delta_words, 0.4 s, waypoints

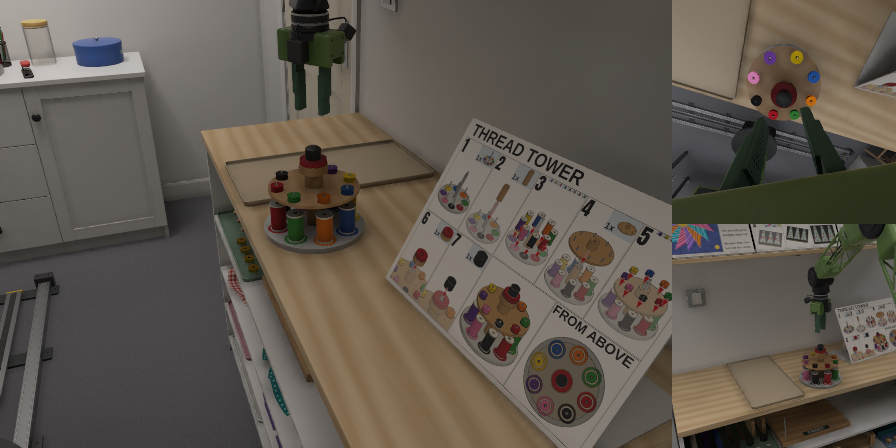R -43 309 982, 0 100 0, 81 0 -59, 42. Base. Camera 1369, 0 48 88, 100 0 0

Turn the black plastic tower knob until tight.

R up 4 tipaway 0 B500499500
